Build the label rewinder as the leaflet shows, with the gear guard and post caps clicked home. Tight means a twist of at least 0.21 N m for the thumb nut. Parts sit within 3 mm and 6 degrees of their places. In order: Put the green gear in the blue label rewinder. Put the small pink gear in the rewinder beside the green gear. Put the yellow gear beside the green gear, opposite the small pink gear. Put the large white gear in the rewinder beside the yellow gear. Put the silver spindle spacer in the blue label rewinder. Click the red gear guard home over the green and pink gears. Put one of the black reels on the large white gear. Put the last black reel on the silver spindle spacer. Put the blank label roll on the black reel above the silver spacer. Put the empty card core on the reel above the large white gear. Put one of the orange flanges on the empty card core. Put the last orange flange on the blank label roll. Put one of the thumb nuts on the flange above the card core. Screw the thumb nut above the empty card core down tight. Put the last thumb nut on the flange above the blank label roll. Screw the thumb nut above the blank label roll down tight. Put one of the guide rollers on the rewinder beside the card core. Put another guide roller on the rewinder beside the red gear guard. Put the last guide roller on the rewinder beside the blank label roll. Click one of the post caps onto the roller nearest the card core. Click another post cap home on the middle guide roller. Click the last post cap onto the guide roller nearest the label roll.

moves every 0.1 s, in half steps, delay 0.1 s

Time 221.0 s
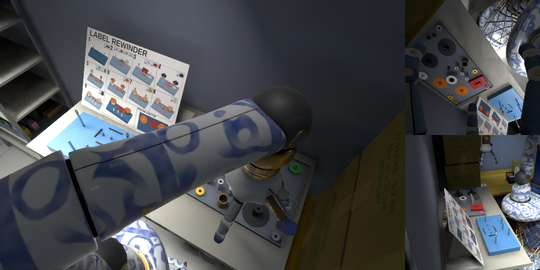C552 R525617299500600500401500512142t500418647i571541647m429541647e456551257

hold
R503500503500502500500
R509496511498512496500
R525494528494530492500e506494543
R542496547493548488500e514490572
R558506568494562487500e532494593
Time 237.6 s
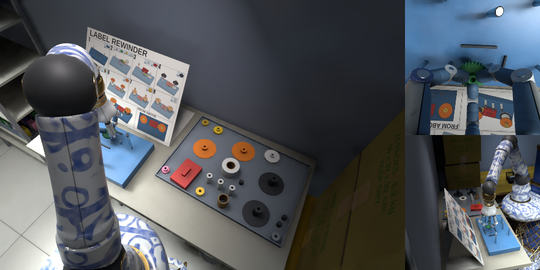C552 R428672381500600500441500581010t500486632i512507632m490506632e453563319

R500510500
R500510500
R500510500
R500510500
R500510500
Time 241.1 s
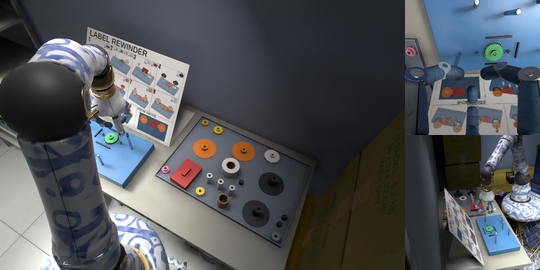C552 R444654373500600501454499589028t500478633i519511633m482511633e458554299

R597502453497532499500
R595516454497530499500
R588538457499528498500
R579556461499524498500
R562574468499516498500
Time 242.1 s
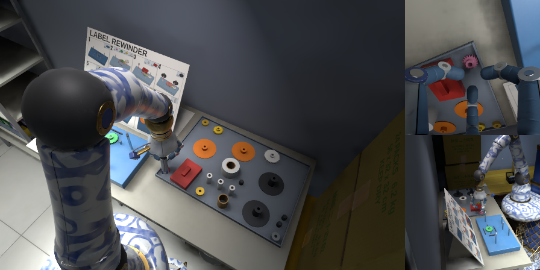C552 R477678357500600500487500599028t500478633i519511633m482511633e466556304

R499514498
hold
hold
hold
R499500498
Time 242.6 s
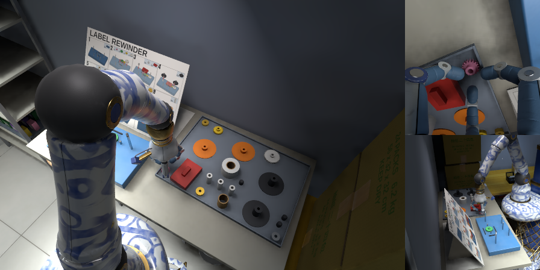C552 R477681356500600500488500599028t500478633i519511633m482511633e466556305

R498502495
R498502495
R498504495
R498506496
R499508498
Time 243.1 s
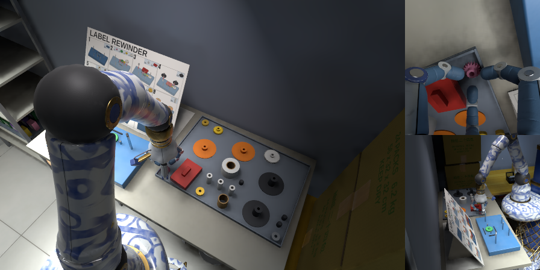C552 R477682355500600501488500599028t500478633i519511633m482511633e466556305

R500510500
R500512500t500503500i497499500m503499500
R500512500t500506500i495498500m505497500
R500510500
Rt500504500i495497500m505497500
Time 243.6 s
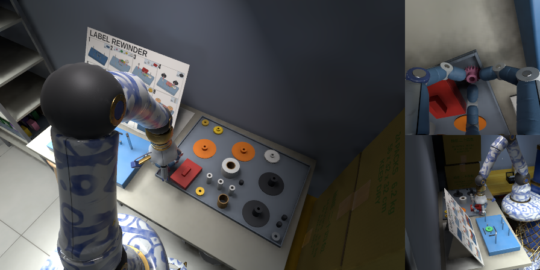C552 R477685355500600500488500599019t500483633i516509633m485509633e467557307

Rt500504500i495497500m505497500
Rt500504500i500500499m505497500
Rt500504500i501501500m501500500
Rt500503497i493496495m506496495
Rt500508493i486492491m513492489
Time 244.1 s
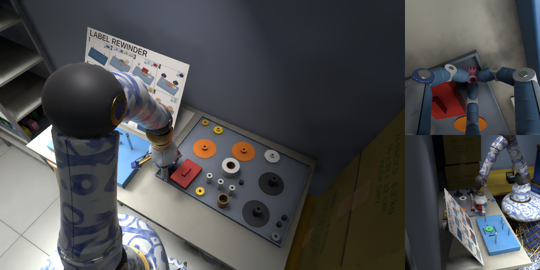C552 R477685355500600501488499599012t500487633i513508632m489507633e467557307

Rt500509492i484491489m515490487
Ri486492490m514492489
hold
hold
R500486500t500508494i489494492m512493491
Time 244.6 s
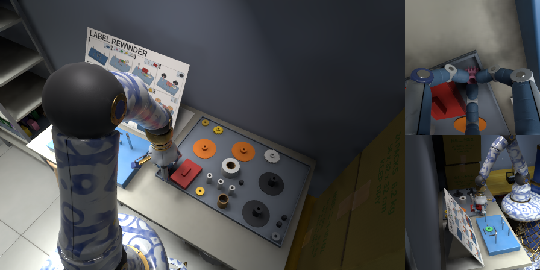C552 R477685355500600501488500599010t500486632i511507632m489506632e467557307

R497470499
R489446496
R475426493
R450418491i488493491
R428424490498502501500t500510493i487492490m514492489
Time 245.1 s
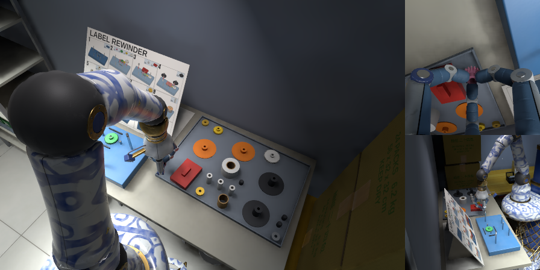C552 R471670354500600501488499599010t500486632i511507632m489506632e462553294

R409440492t500511492i485491488m515491487
R399456499498502501500m516491487
R394472512498502501500
R393482525499504503500
R398494541
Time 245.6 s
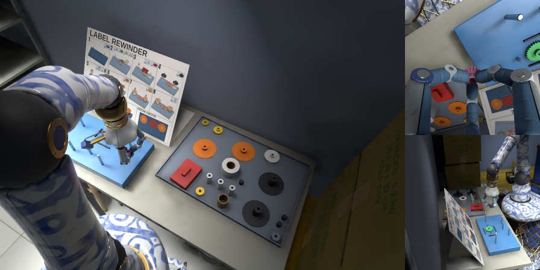C552 R446659355501600500491500600010t500486632i511507632m489506632e456551289

R405500557499504503500
R416508572
R425514583501502502500
R436522589503502501500
R449530588
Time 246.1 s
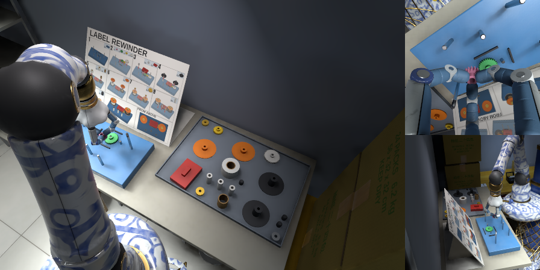C552 R425662374501600500493501600010t500486632i511507632m489506632e452558309

R465540570501502502500
R482548547e495536559
R493542523e500524535
R497532508e499512518
R500516500502500499500e498504505
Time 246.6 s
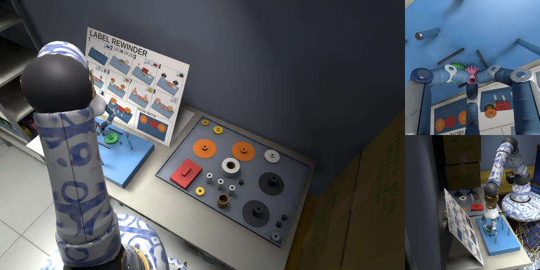C552 R419672385500600499494501600010t500486632i511507632m489506632e450566323

hold
hold
hold
R500502500
R500504500i485490487m516490487
R500506500
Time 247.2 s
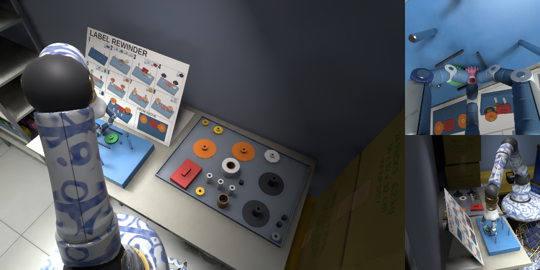C552 R420673385500600500494500600010t500486632i511507632m489506632e449566323

R500508500
R500510500
R500510500
R500512500
R500512500
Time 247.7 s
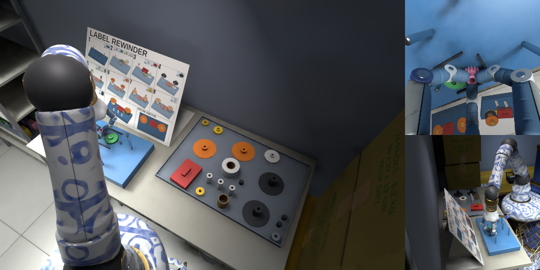C552 R420675385500600500494500600010t500486632i511507632m489505632e449567324

R500510500
R500510500
R500510500
R500510500
R500508500
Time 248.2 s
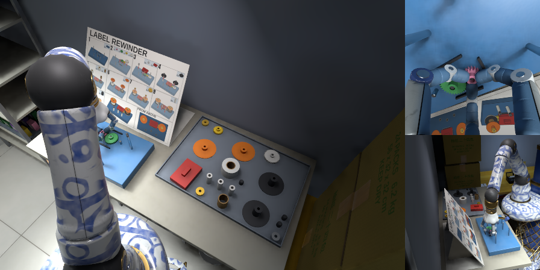C552 R420678385500600500494500600010t500486632i511507632m489505632e449568326

hold
hold
Rt500506496i492495494m508495494
R500500500t500501500i499500500m501500500
Rt500499500i501500500m499500500
Rt500498500i502501500m499501500
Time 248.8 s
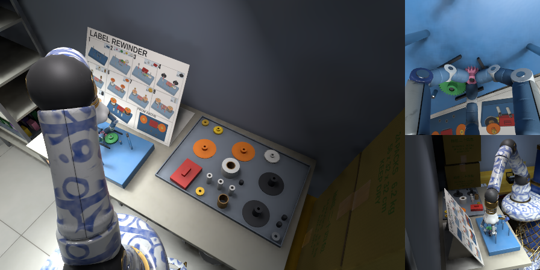C552 R420678385500600500494500600012t500485632i512507632m488506633e449568326

Rt500498500i502501500m498501500
Rt500497500i502501500m498501500
Rt500495500i504502500m494504500
Rt500495500m494504500
Rt500495500i503502500m496503500
R500498500t500499500i502501501
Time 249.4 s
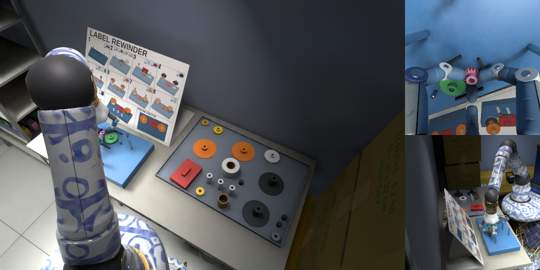C552 R420679385500600500494500600025t500478632i516509632m482510632e449568326

R499488498t500501500
R501472497
R504444498t500502500m501500500
R512422497500502500500t500499500i502501500m499501500
R534414487500504500500
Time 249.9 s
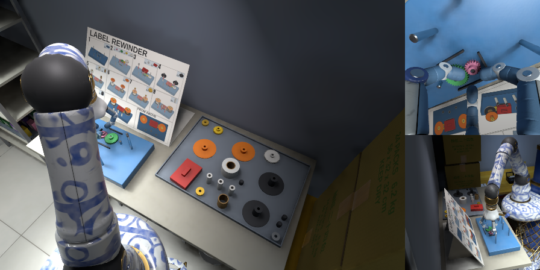C552 R421668385500600500495500600025t500480632i518510632m482510632e450564320

R559420476500508500500
R581434471498510501500
R595450472498512501500
R605466476498516501500
R609474479499518498500
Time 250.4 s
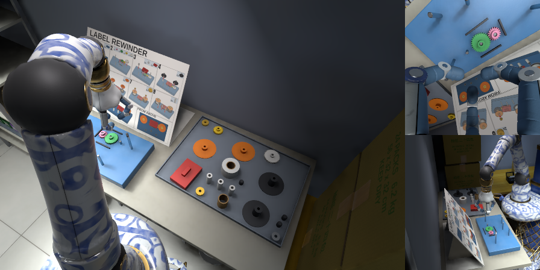C552 R442652378499600501505499600028t500478632i519511632m481511632e457556305

R611482484499518498500
R612488490497518499500
R613492498497520499500
R613496505499520498500
R612500512499520498500
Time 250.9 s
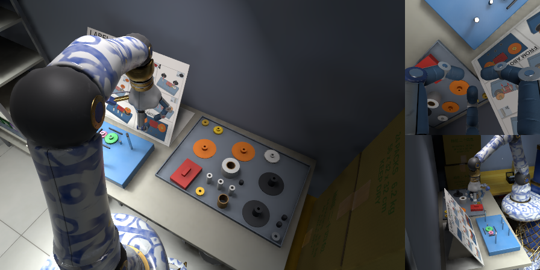C552 R471649377500600500522500598028t500478632i519511632m481511632e463555302

R609504520499520498500
R607510529501520497500
R607516534501518497500
R603524540502518499500
R598532544502516499500
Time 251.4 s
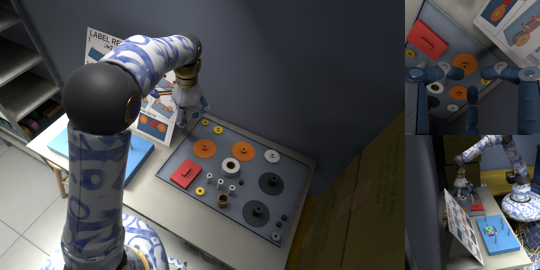C552 R499652385500600500539500592028t500478632i519511632m481511632e473562313

R590544546501514497500
R582556547501512497500
R568572546502510499500
R554584539502508499500
R536584528501506497500
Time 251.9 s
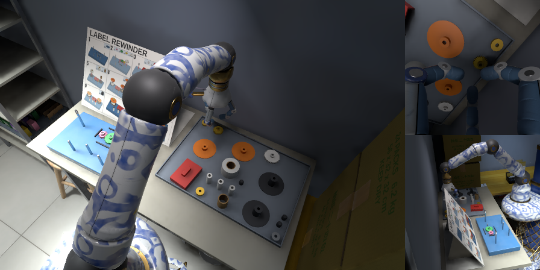C552 R520668396499600499548501588028t500478632i519511632m481511632e486577328

R520574515
R508554508
R502534504
R499516503
R498504501
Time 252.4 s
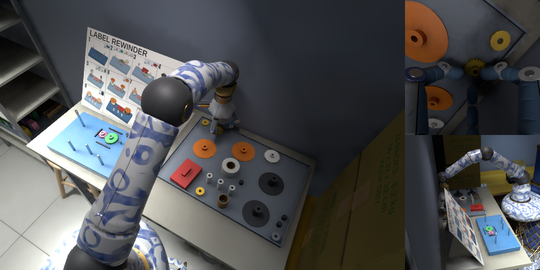C552 R523681398500600500549500587028t500478632i519511632m481511632e488584333

hold
hold
hold
R501502502
R500502504
R501502506
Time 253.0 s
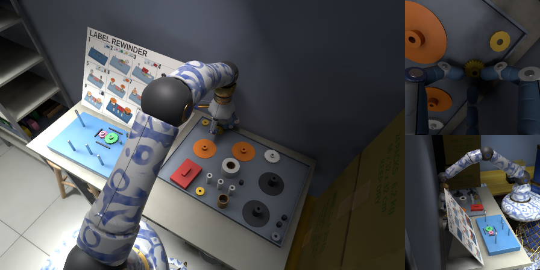C552 R523681399500600500549500587028t500478632i519511632m481511632e488584333

R500502504
R501506502
R500508500
R500508500
R500508500
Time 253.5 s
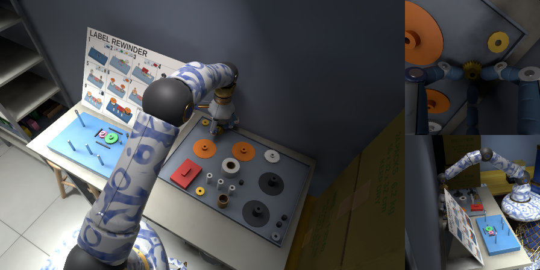C552 R523683399500600500549500587028t500478632i519511632m481511632e489585334

R500508500
R500508500t500503500i498499500m502499500
R500508500t500505500i496498500m504498500
R500508500i496498500
Rt500504500i496498500m504498500
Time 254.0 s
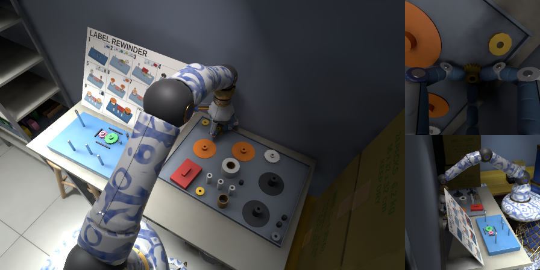C552 R522685399500600500549500587021t500482632i516509633m484509632e489586335

R500502500t500503500i496498500m504498500
Rt500503500i496498500m504498500
Rt500504500i496498500m504498500
Rt500504500i496497500m504497500
Rt500501499i497498498m503498498
Rt500506495i490494492m509494492
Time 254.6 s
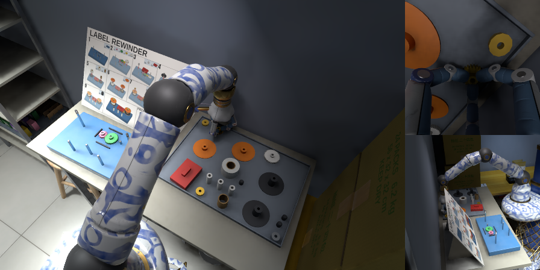C552 R522685399500600500549500587012t500486633i512507633m488507633e489586335

Rt500510491i485491486m515491486
Rt500512491i484491486m516491486
hold
R500496500
R500486500
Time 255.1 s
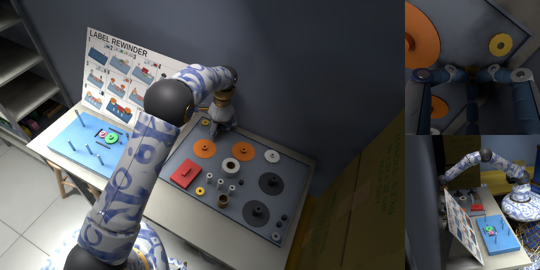C552 R522685399500600500549500587010t500487631i512506632m489506632e489586335

R499472498
R495446498
R489422494500498500500
R478408485500492500500
R466406478501488502500
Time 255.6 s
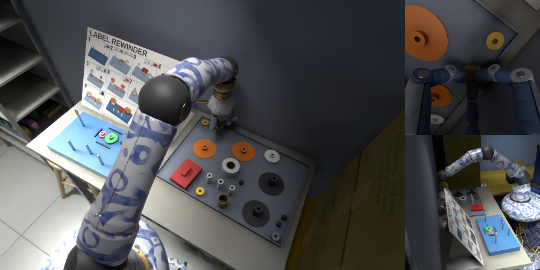C552 R521672399501600500548500588010t500487631i512506632m489506632e486578330

R450412470499482503500
R436422465498476501500
R426436460498470501500
R417452460498466501500
R416466463498464501500
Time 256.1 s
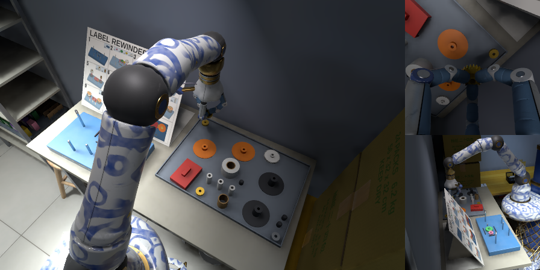C552 R506652390500600501529499596010t500487631i512506632m489506632e476564316

R415478465498462501500
R416486469498462501500
R418492473498462501500
R418496477498464501500
R419498479498464501500
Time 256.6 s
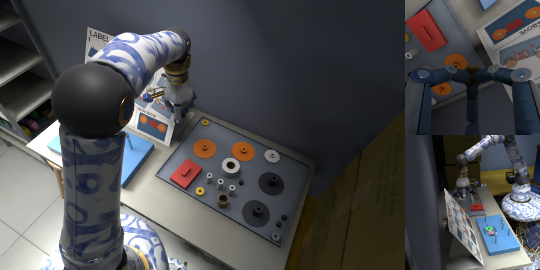C552 R484647381501600501495499600010t500487631i512506632m489506632e467557305

R418500482499464503500
R417500484499462503500
R412502488498462501500
R408504490498464501500
R405508494498464501500
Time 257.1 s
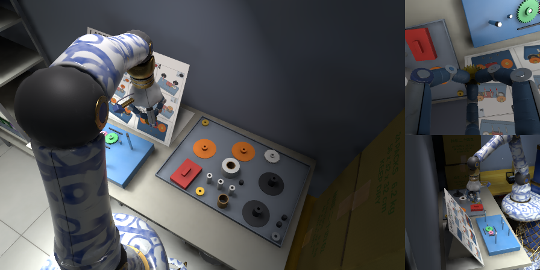C552 R461648377501600500462500592010t500487631i512506632m489506632e461555301

R404514496500464500500
R409528501501468502500
R420540502499476503500t500511493i483492487e496512530
R451556502498484501500
R478568501
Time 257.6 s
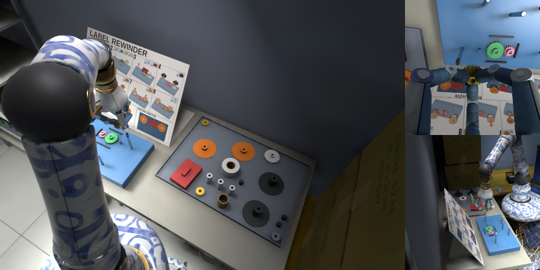C552 R438655376500600500438501578010t500487631i512506632m489506632e458557307

R494572501
R498568501503500501500
R500552500
R502530499
R502514499
